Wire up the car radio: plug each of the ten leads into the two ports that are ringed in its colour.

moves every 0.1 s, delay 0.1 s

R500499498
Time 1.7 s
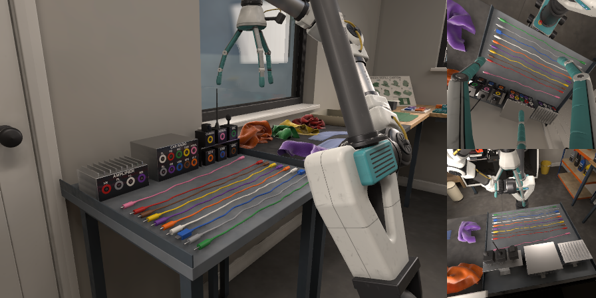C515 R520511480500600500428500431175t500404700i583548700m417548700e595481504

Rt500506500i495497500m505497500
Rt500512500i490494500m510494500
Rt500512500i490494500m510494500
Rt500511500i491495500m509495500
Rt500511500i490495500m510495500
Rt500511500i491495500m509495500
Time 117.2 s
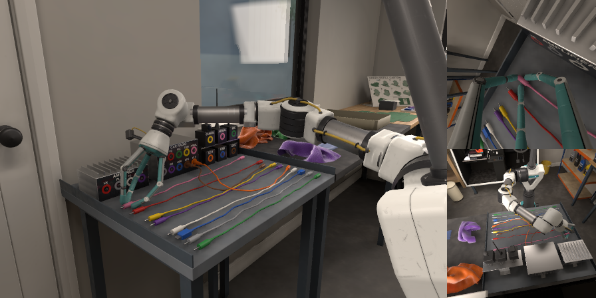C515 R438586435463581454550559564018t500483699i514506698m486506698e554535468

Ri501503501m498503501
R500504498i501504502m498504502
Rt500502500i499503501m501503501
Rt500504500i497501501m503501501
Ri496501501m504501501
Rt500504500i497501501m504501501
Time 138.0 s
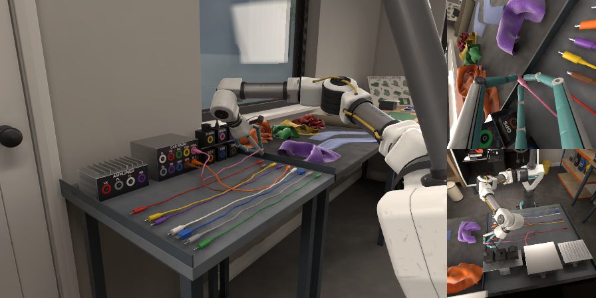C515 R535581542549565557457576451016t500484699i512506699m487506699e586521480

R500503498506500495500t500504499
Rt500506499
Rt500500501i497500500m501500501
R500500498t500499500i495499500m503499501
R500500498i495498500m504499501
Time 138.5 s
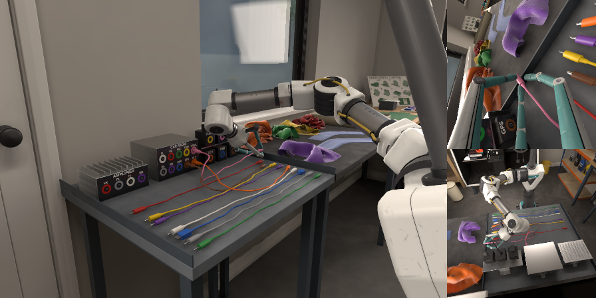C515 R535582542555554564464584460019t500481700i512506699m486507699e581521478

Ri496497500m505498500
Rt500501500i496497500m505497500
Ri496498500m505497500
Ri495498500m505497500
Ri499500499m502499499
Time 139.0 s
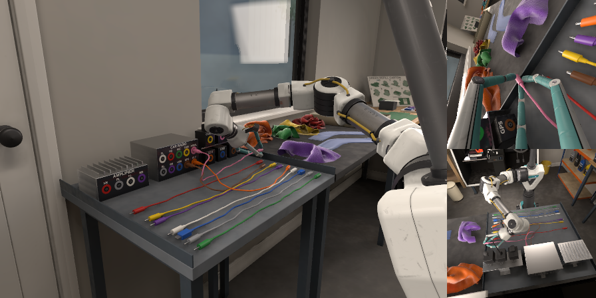C515 R535582542555554563464584459011t500479700i506503700m493504700e581521478

Rt500506498i495497497m505497497
Rt500509497i492495496m508495496
hold
R500499498502500499500
R499498498503500497500i493495497
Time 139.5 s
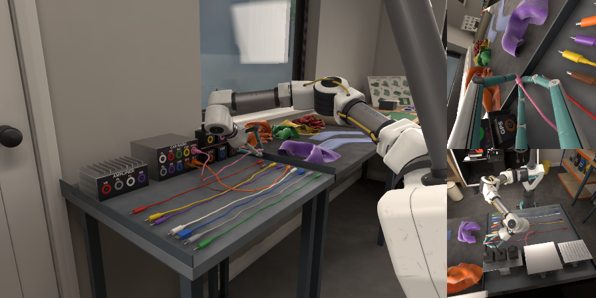C515 R535582542555554563464584459008t500480699i504503699m494503699e581521478

R499495498504500496500
R499492498504500496500
R500492498
R500495498502500499500
hold
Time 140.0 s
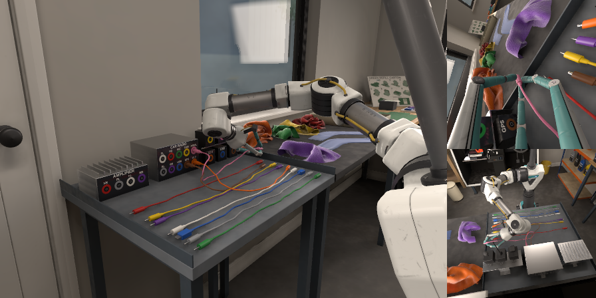C515 R535580542557548566468587463007t500482699i504502699m495503699e579520477

hold
R501495497501493499500t500507498i491494496m510494496
R501491495502485499500t500512497i485490493m516491493
R501486492502479499500t500513496i484490492m516491492
R500484491502478499500
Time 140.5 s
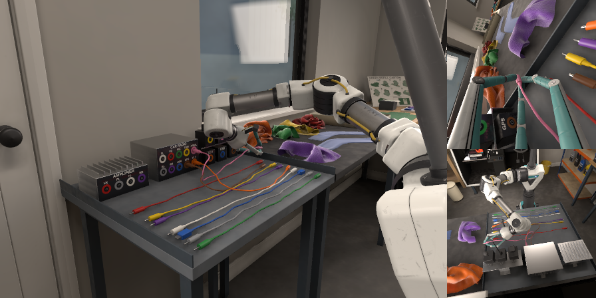C515 R534578542551547572473588462006t500482699i504502699m495503699e585517478

R499483490502478499500
R498482490503478498500
R497480489503478499500
R496480488503478499500
R494481487503478499500
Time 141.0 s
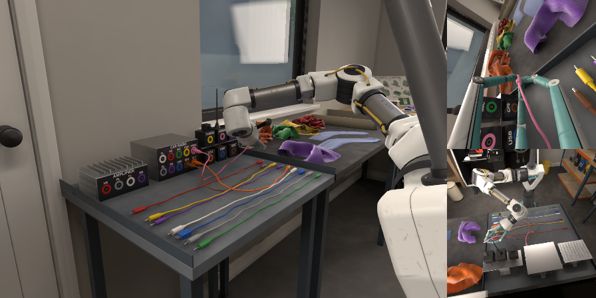C515 R532571539524543587488590459005t500482699i504502699m495502699e601511479

R493481487503478499500e540504505
R492482486503477499500e541514508
R492483486503477500500e544520509
R491484486503478500500e541517506
R489485486503478501500e540519505
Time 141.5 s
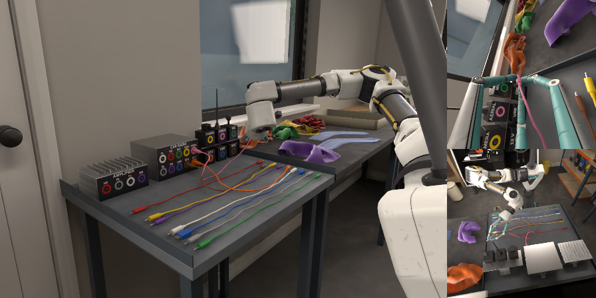C515 R527564534497539592502592461005t500482699i504502699m495502699e615513481

R487487486503478501500e537523505
R486490487503477501500
R485494488503477501500
R484497490503477501500
R485502493503477501500
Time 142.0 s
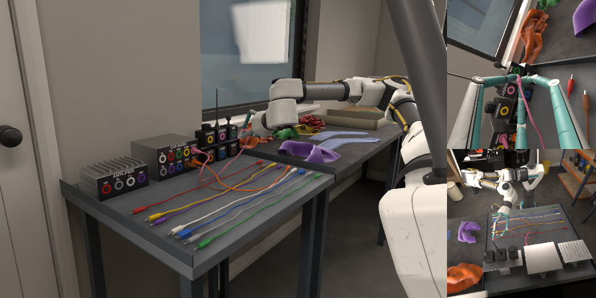C515 R519559529466535587513594467005t500482699i504502699m495502699e631521482

R486506497503477502500
R489509500503477502500e536535498
R492510503503478502500
R494511505502481502500
R494510506502485502500
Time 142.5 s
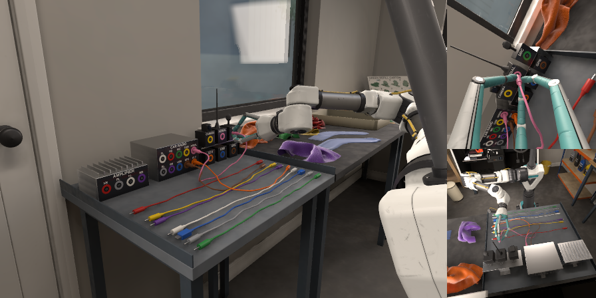C515 R511563527436531570521595478005t500482699i504502699m495502699e648536481

R496507503501491502500m516492493
hold
R499500499500498500500
hold
R500499499
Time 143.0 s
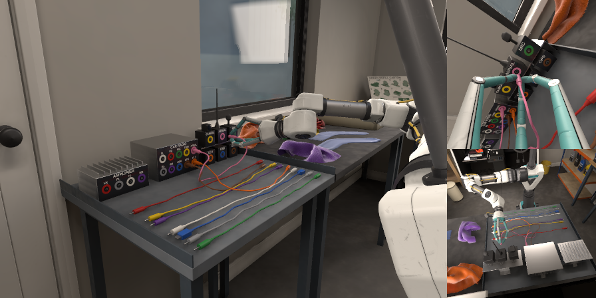C515 R510565528428529563522596481005t500482699i504502699m495503699e651538480

hold
R500499499
R495502504501497502500
R491504509503494503500
R490505511503494503500
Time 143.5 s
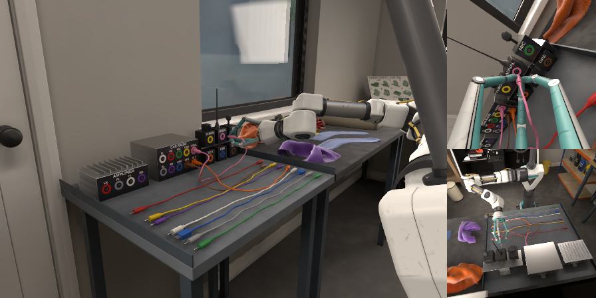C515 R508566529427528562521596482005t500482699i504502699m495503699e651539480

R491502509
R492499505
R493498503
R495498502
R497498502
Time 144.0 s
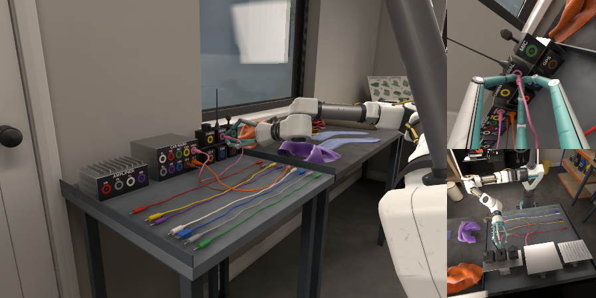C515 R505567533424525559520597485005t500483698i504502699m495503699e649539481

R497498502
R496498502
R496498502
R496499502
Rt500510498m515490493
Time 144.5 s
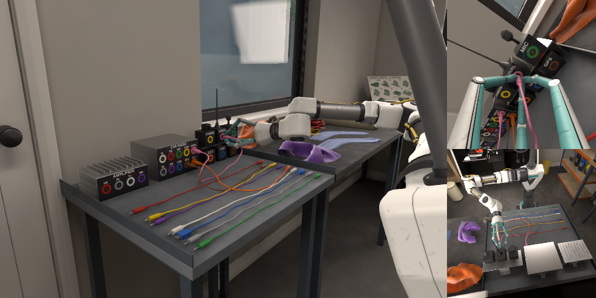C515 R504566534423525559520597485005t500484698i504502699m496503699e648539482

hold
hold
Rt500511497i484491493
Rt500512496i483491492m516490492
R496500501t500519493i475486486m525485486
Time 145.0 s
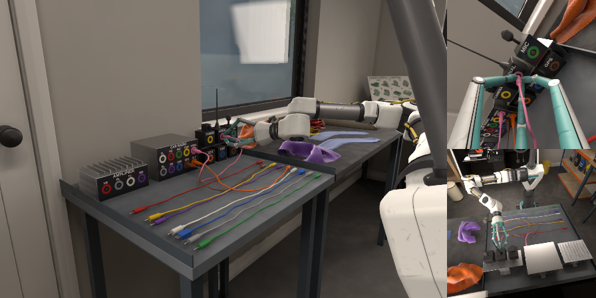C515 R504566534423525559520597485005t500483698i504502699m496503699e648539482

R494501503t500520493i473485485m527484485
R493501504i473484485
R492501506
Rm527483485
R493501505t500518495
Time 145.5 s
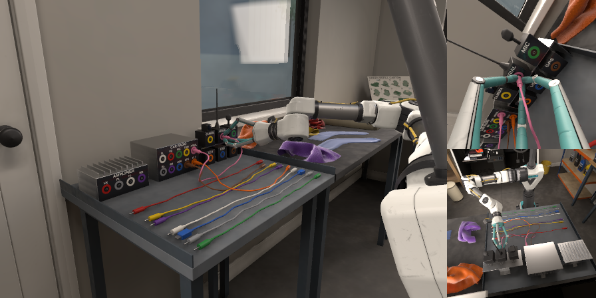C515 R502566535423525559520597485004t500485697i503503698m496504699e646539482

hold
hold
R498500500
R500499498
R501499497
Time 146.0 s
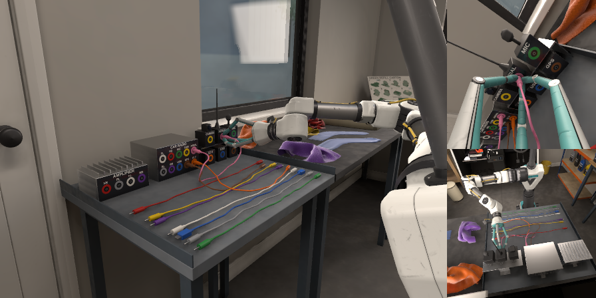C515 R502566535423525559520597485004t500485697i504503698m496504699e646539482

R501499497
R501498497t500518494i472484484
hold
hold
Rt500514496i478488489m520487490
Rt500505499i492496497m507496497
